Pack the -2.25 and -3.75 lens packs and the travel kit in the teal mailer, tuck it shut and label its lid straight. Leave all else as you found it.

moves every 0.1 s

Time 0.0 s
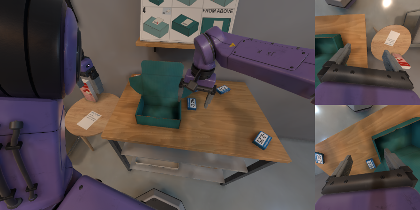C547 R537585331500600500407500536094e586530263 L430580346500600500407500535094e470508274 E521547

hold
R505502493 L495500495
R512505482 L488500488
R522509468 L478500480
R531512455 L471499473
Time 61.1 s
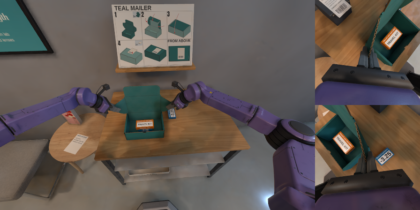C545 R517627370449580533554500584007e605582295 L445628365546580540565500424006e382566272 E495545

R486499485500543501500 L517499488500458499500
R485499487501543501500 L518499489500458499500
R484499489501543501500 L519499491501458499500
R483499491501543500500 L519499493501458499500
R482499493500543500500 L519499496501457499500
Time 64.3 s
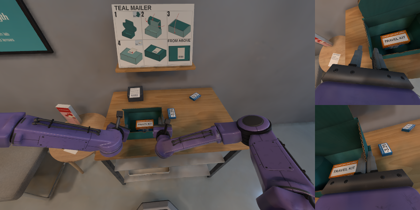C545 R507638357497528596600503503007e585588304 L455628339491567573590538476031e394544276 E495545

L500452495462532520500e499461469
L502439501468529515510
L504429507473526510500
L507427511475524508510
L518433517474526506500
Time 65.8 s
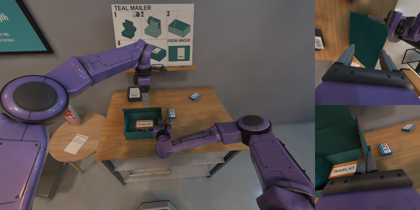C545 R507637357497528596600503503007e585587304 L488598356500599489508489401074e441541292 E495545

hold
L500500501500500500500
hold
hold
hold
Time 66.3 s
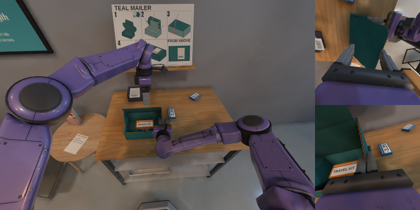C545 R507638357497528596600503503007e585588304 L488598356501599489507489401074e442542292 E495545

hold
L499511499
L500521498500500500497
L500532498
L500535498
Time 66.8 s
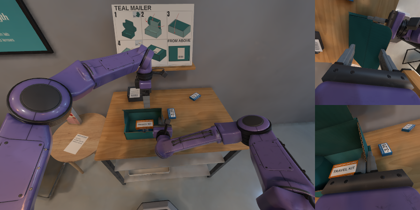C545 R507638357497528596600503503007e585588304 L488604356501599489507489401071e441543293 E495545

L500537498
L500539497
L500540498
L499540499502500500484
L499534502507500501500
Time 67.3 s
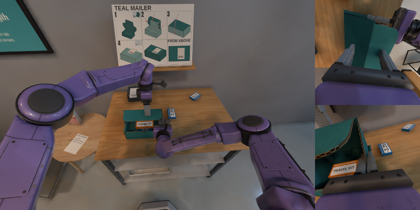C545 R507638357497528596600503503007e585588304 L489618354501599488507488401060e438549295 E495545

L499526504513500501470
L499517506518500502500
L500513505520500501500
L500509504515500501500
hold
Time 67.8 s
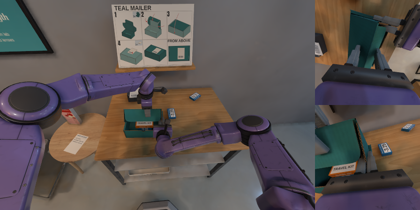C545 R507638357497528596600503502007e585588304 L488623356499600508507508401043e432546294 E495545

hold
R500499500500499500515
hold
R500500500
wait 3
R500500498
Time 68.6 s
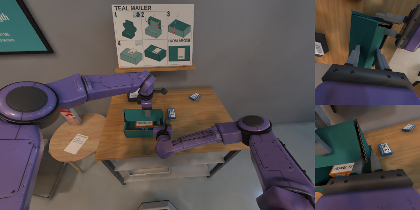C545 R507638357496528596600503503022e585588304 L488623356499599510507510401043e431546294 E495545

R500497489 L499503500500500500500
R501493477
R502491468500499500500
R503491465499496500492
R504495474497486498500
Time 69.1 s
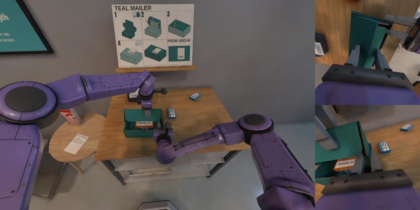C545 R507635349495528596600503504015e586586304 L488623356500599510506510401044e431546294 E495545

R504500485495475497493
R505504495494467496500 L500502501
R505507499494462496494
R505507500495462497500
R506508499495465498500
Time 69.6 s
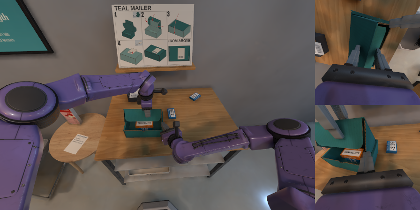C545 R509636346462534586591499541000e605581294 L488623356499599510506510401044e431546294 E495545

R505509498496473499500
R504511498497482499500
R503514499 L499502501
R501515500
R501512500500498500500
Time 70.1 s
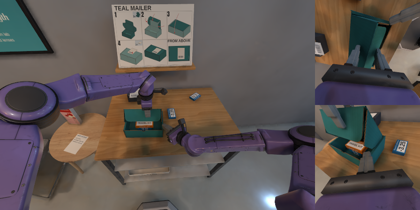C545 R510640345443538573579500562000e614580287 L488623356499599510506510401044e431546294 E495545

hold
hold
hold
hold
L499507501506503500500e496494497
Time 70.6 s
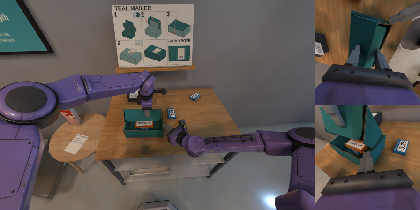C545 R510641345442536573578500563000e614581287 L488623356499599510506510401044e431546294 E495545

L498511500512506501500e490491495
L498517496519506501500
L498520493523504501500
L498522490524502501500
L499523489524501500500
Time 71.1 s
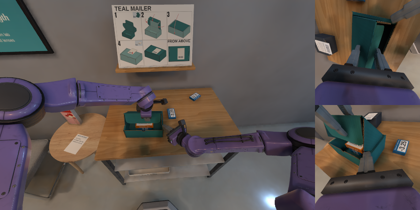C545 R510641346442536573578500563000e614581287 L488629354499594535501535406043e427542291 E495545

L499523490523500500500
L500523491522500500500
L500522492521500500500
L500521494518500500503
L500515494506501500500
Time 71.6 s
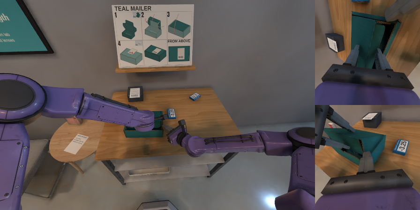C545 R510641345442536573578500563000e614581287 L488637351499580560501560420048e430539290 E495545

R502503500 L499509495491500500508
R510496498499502499500 L499504494478500500500
R521488497498506498500 L499501493470500500509
R536482500495514492500 L500502490466500499500
R545478504492522486500 L501503488466500499500
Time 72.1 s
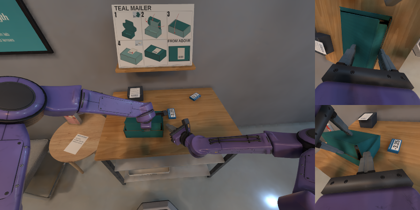C545 R517637345448540576582499557000e617579284 L487638348499594535501535406066e428541291 E495545

R551481509487530477500 L502509487472501498500
R554484512483535470500 L501515489480501499500
R554487512480536467500 L501519493
R552488510480535468500e464456526 L501520495
R544488507483531473500 L501515497
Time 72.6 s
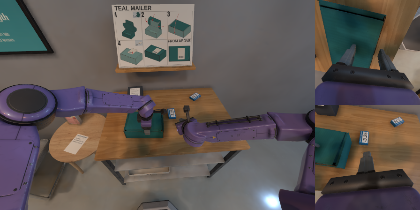C545 R536632349501565576594475521000e612562288 L488644344500599514501514401066e428548294 E495545

R535489505487525479500
R522492502491516486500
R512496501495509492500
R505498500
hold
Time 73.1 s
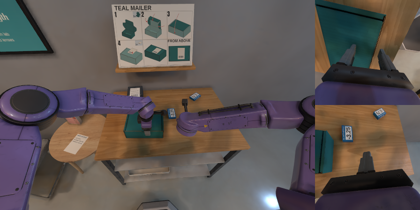C545 R544629350524570567592462507000e604555293 L488645344500599514501514401066e428549294 E495545

hold
hold
R501499503493502504500 L500486500
R501498506484504509500 L499472503500500500500
R502497510473508515500 L492460517506499500500
R502495511464510520500 L484459534513498501497
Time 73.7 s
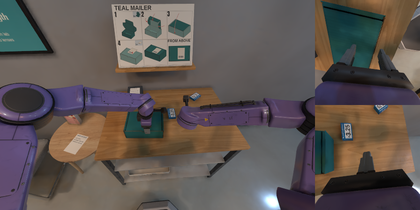C545 R544629351522579557594468508000e605556292 L488639345500599515501515401066e427546293 E495545

R502493512459512522500 L475468553520497502500
R500491512459512522500 L469478566525497502500e497491495
R499491511464511518500 L466486573528497502500
R498491508471509514500 L465488576530497502497
R499493505481506509500 L465489576531497502500
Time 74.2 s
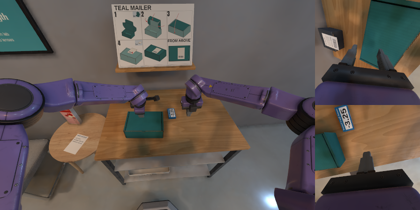C545 R545626356504599509600496502000e603558294 L477630368496590544504544410060e425543291 E495545

R499496502 L465489575531497502500
L465489575531498502500
L466492574530498501495
L470505569526498501500
L475519562521499501500
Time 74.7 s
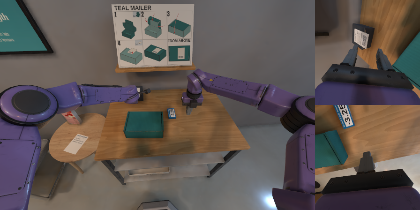C545 R544625356500600500600500499000e601559296 L464626397493567574506574434055e427550294 E495545

L484531548
L490534534
L496526519504500500500
L498515508502500500497
hold
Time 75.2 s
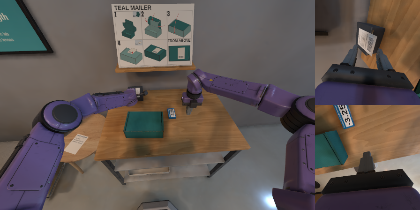C545 R545625356500600500600500499000e601559295 L460636410492558581505582442052e432565298 E495545

L500502500
hold
hold
hold
hold
L499505507
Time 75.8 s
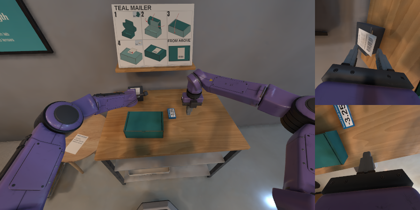C545 R545625356500600500600500499000e601559296 L460637410492557581505582443052e432566299 E495545

L499510514
L498515521
L499515522
L498511516
hold
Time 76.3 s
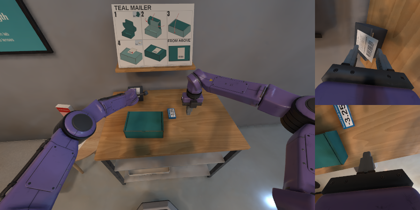C545 R545625356500600500600500499000e601559295 L459642417492558581506582442052e438576299 E495545

hold
L500500501
hold
L500500501500500500460
L500500500500500500460
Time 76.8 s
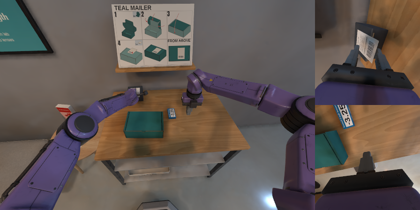C545 R545625356500600500600500499000e601559296 L459642418492558581505582443032e439578299 E495545

L500500500500500500460
L500500500500500500483
hold
hold
hold
